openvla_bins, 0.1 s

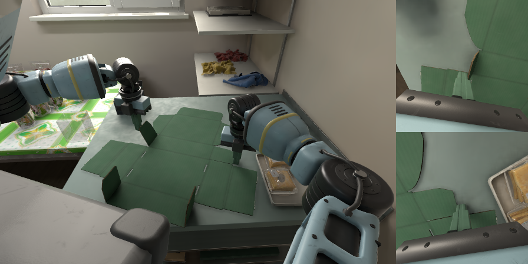R 132 97 681, 2 79 61, 95 17 -25, 0. L -221 -20 733, 0 79 61, 95 19 -25, 0. Base. Camera 503, -1 -80 -61

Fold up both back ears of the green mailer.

128 128 128 128 128 128 0 139 133 127 128 128 128 0 128 128 128
